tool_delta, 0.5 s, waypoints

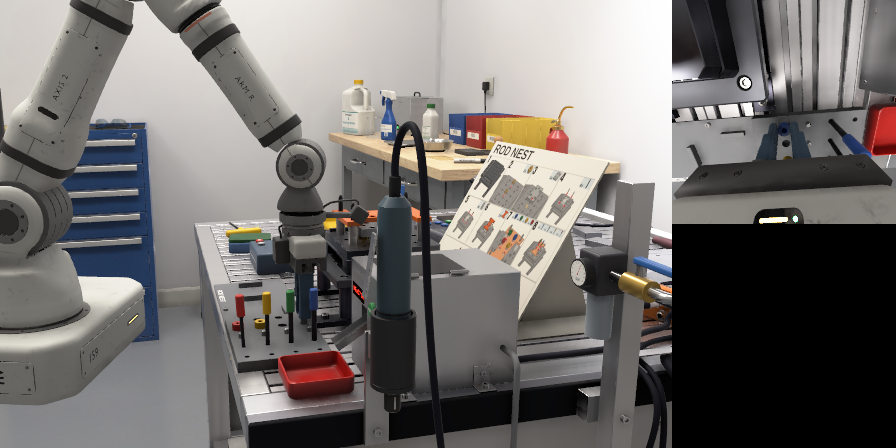R -50 350 1016, 0 100 0, 25 0 -97, 17. Camera 1190, 0 21 98, 100 1 0

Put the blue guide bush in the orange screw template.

R547477360500500500483
